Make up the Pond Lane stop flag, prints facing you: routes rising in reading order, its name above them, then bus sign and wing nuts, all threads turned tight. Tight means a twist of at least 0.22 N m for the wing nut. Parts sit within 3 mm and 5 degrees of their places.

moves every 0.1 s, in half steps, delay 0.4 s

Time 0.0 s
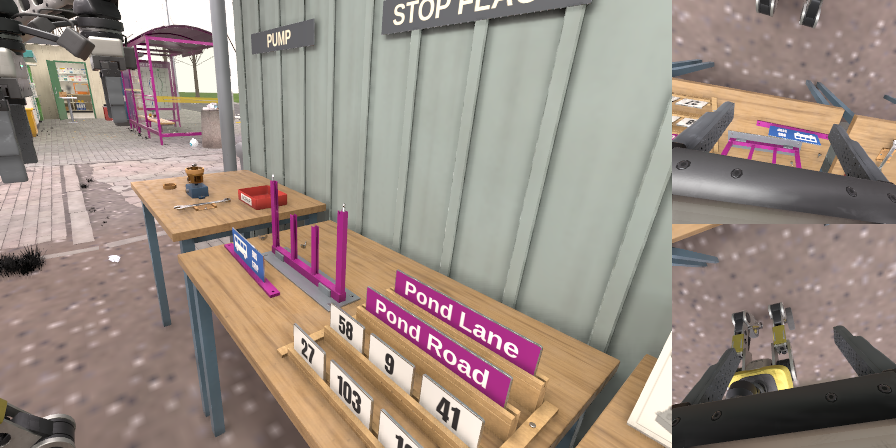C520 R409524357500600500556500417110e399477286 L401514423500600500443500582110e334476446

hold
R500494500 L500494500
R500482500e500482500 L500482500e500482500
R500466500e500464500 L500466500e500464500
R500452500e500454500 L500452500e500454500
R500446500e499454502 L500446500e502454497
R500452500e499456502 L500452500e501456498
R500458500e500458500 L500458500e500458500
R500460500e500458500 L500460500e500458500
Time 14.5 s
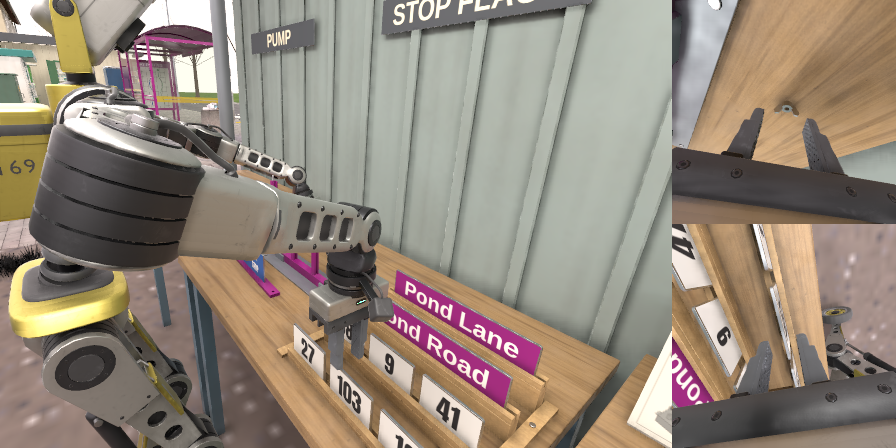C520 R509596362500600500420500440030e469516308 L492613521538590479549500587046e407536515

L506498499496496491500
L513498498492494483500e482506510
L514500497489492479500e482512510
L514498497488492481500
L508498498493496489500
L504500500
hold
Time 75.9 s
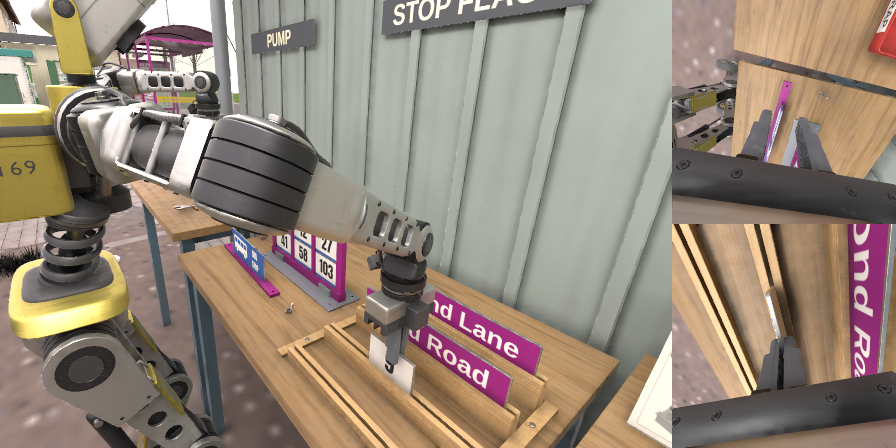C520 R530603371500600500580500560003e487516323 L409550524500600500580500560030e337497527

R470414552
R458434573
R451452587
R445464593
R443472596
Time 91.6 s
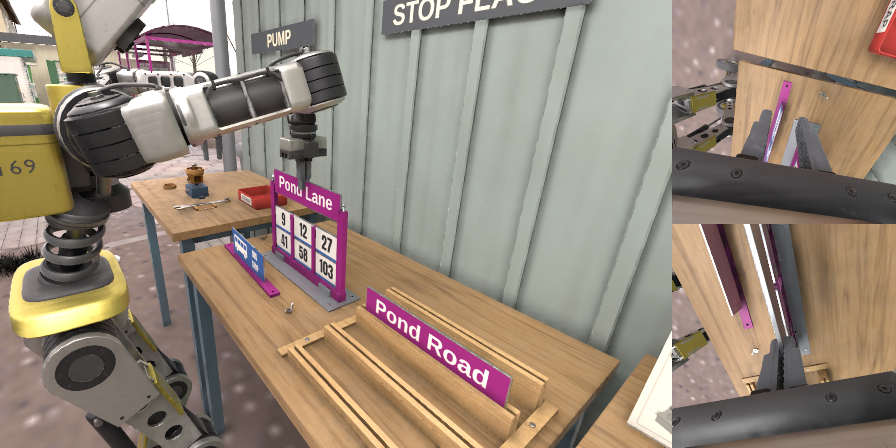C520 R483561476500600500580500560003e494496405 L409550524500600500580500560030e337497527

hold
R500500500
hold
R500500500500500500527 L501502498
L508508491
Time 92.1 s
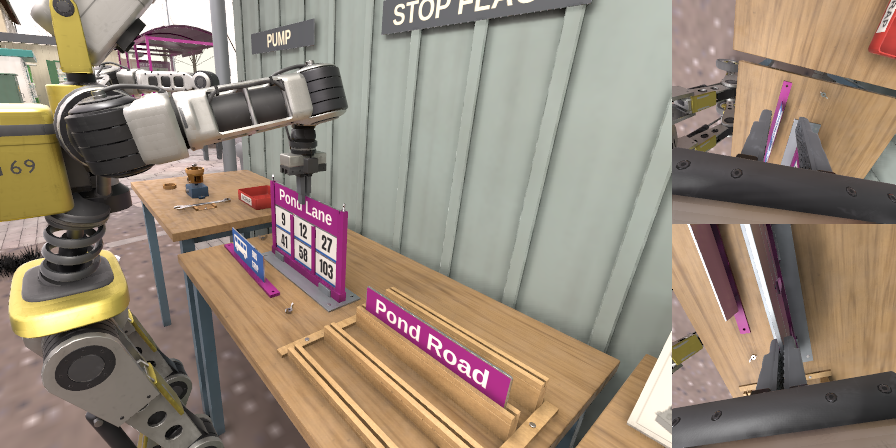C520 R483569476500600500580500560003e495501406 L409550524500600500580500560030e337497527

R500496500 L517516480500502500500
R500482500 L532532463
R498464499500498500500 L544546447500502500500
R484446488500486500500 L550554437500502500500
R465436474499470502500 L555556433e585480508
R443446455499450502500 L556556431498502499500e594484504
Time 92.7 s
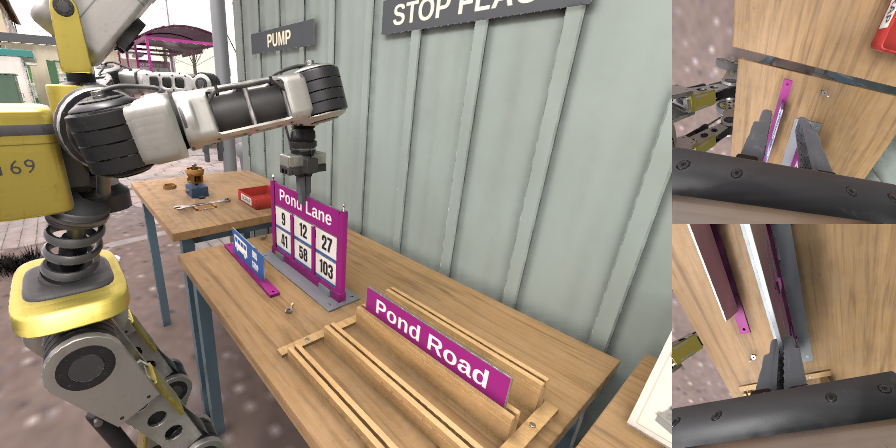C520 R483569476501600500580500560003e495501406 L411552522500600500580500560030e339496528

R430466443500434500500 L555556433e599492500
R435490438500428500500 L555556433501502498500e601500496
R449510438500426500500 L554558435501504498500e603508489
R476534440499426502500 L552564438e598518485
R498556442499426502500 L546568444e590528483
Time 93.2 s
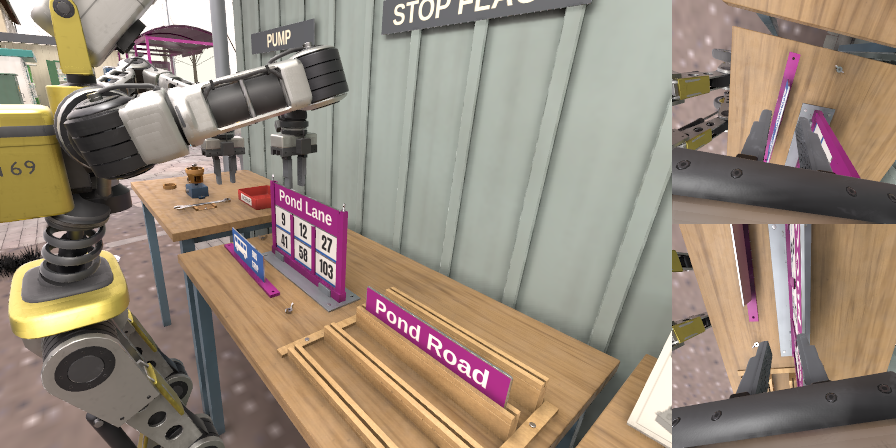C520 R478557472500600500569500572030e495494401 L423565507500600500581500559030e359492530

R516574444499426502500 L535572458e572536486
R526584446500426500500 L523572474498502499500e555540487
R532588444500426500500 L511560490
R532588444500426500500e514542447 L504540498
R531586446500426500500 L500520500
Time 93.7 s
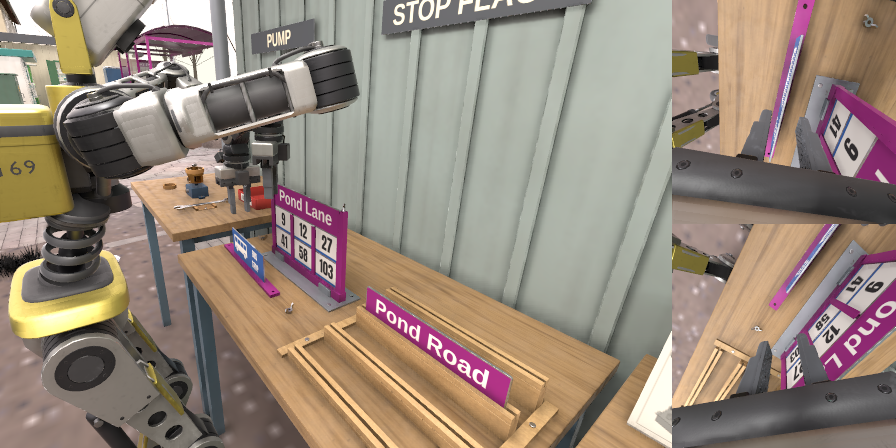C520 R465561454500600500502500600030e500497392 L438583488500600500582500557030e386495527

R530588448500428500500
R527592453500436500500
R524594461500448500500
R517592473501464498500
R509586485501478498500e498536508
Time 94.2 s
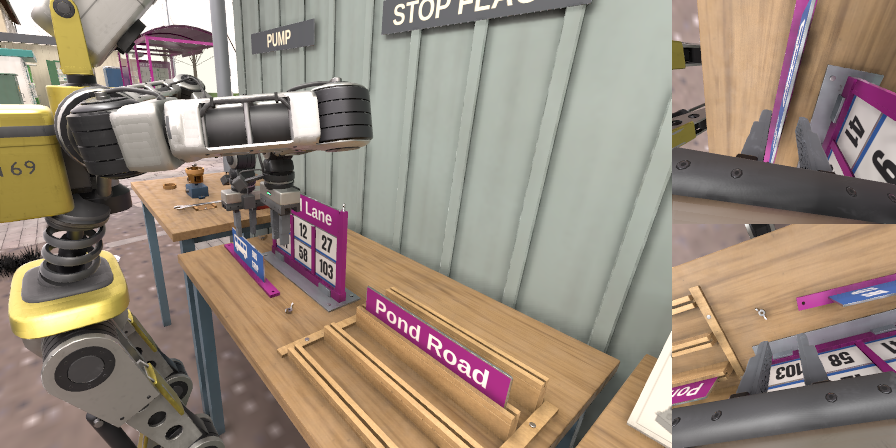C520 R473584440500600500439500579030e504509377 L441596485500600500583500556030e395503525

R503568495500490500500
R503546499
R500524500
hold
hold
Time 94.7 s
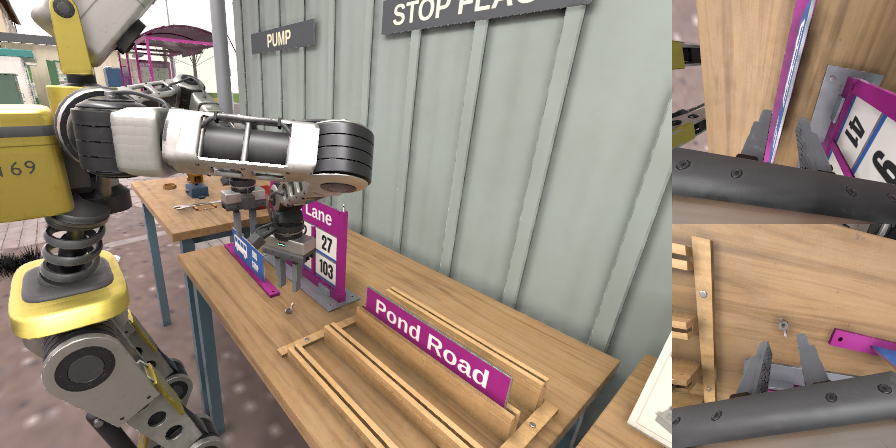C520 R478608430500600500412500547030e505521372 L441596485500600500583500556030e395503525

hold
hold
R500508500500498500500
R498518499 L500502500
R498526499498498499500 L500512500
R498528499 L500524500
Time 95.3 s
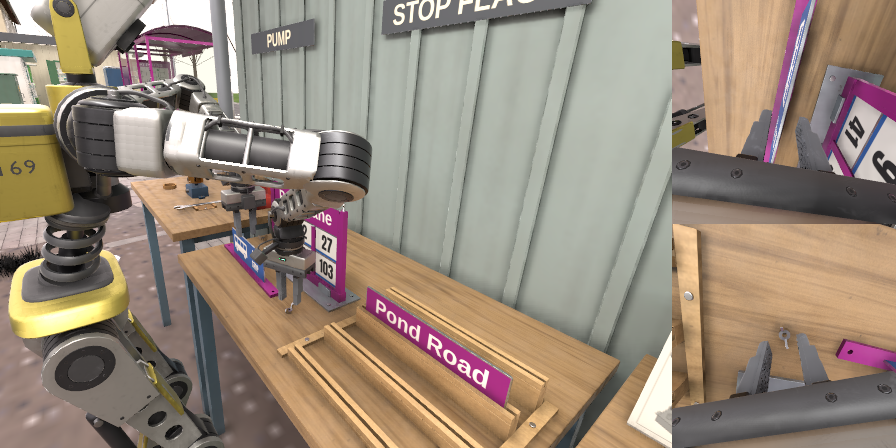C520 R478615430499600500411499546030e504524373 L441596485500600500583500556030e395503525

R498526499501498498500 L500536500e506532501
R500522500501498498470 L502542501502498501500e505546503
R500512500500500500500 L499540502
R500502500 L499532502500500500470
R500486500500498500500 L500516500
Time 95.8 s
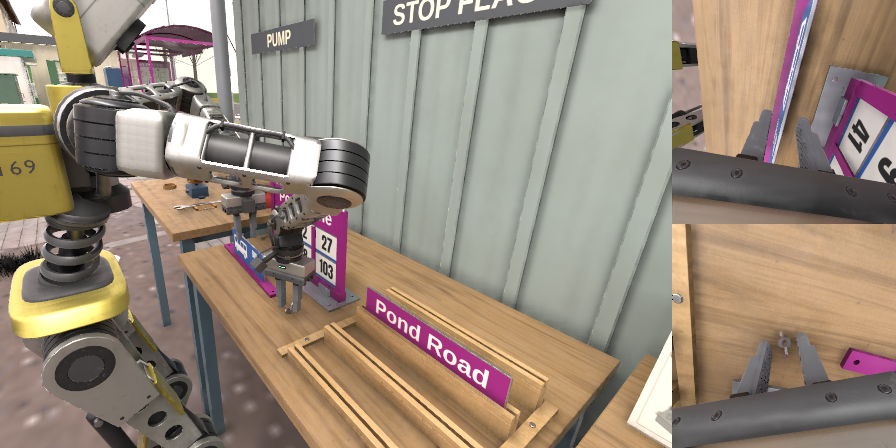C520 R478620430500600499410500544030e504527375 L441600485500600500583500556030e395504525

R500468500500492500500
R504446498500474500500 L500486500
R509432494500454500500e506446483 L500468500
R519422484500438500500 L502442501
R529422476499432502500 L500420500
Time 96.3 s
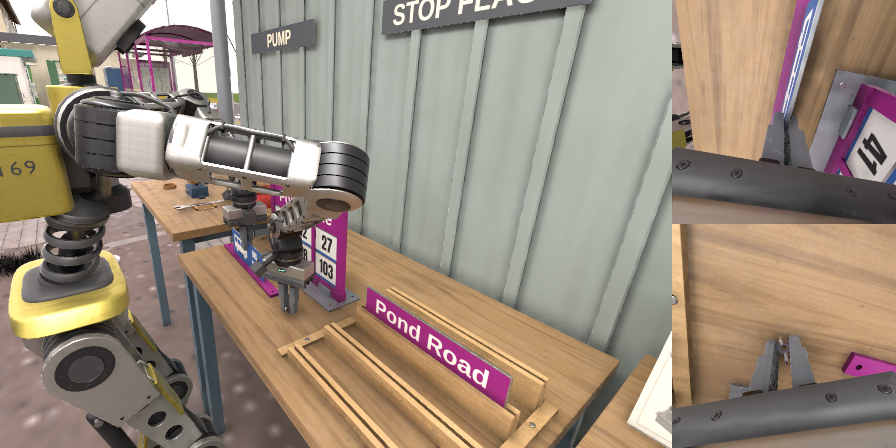C520 R478620430500600500410501543014e504528375 L441607485500600500583500556004e397512525

R535422470499430502500 L500402500
R537424466500428500500 L501392498
R540424466500426500500 L509388496e477438495
R541424464498428499500 L519388493e490440486
R541426464498428499500 L534394486500498500500e505446480
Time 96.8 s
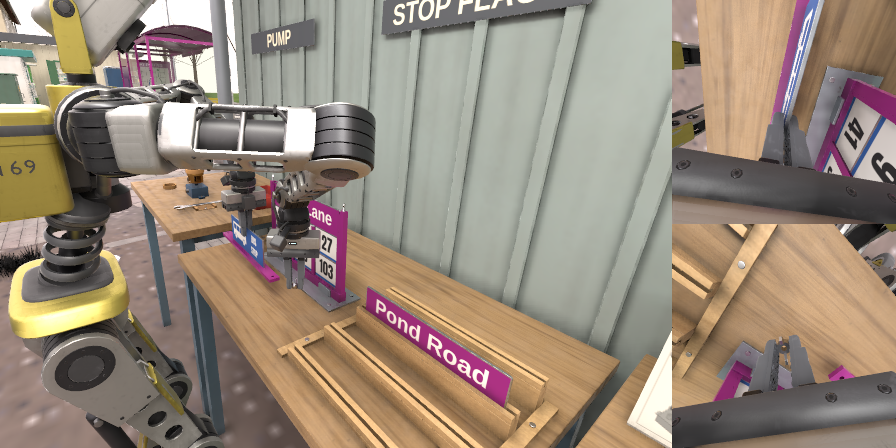C520 R483601426500600500400500495014e505515367 L441594485500600500582500557004e393506526

R542426467497428501500 L549402481
R542426467499428502500 L564410476500498500500
R543424465500428500500 L571416473501496498500
R541424464500426500500 L574418471
R541424464498426499500e482488465 L575420473e552472450
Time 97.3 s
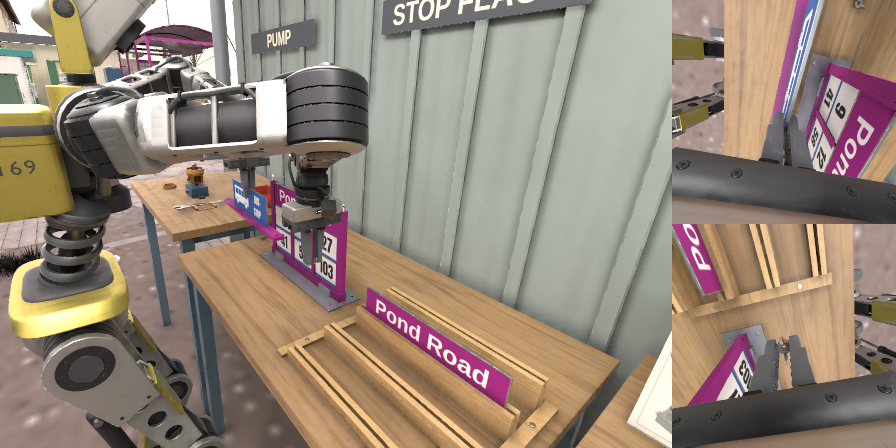C520 R493581417500600500424500435014e501505350 L446565483499600500582501557004e389491524

R542426467498428499500e482488472 L575430478498498499500e551476447
R539432468500432500500e485490479 L573444481498496499500
R529446476500448500500e491498485 L568468493
R519464484498464499500e495498492 L561490505
R510484492498482499500 L548506513
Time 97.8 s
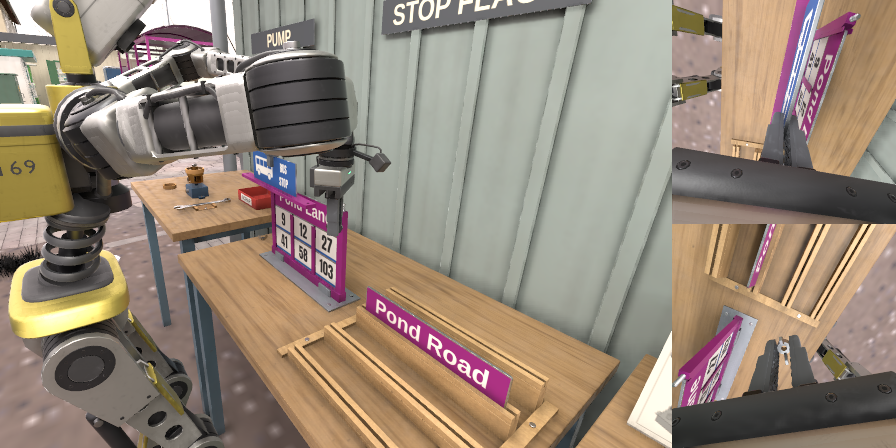C520 R505560408500600500481500402014e495502337 L465543476500600500581500559004e402483513

L536508510
R500498500500500500500 L520504505
hold
hold
hold
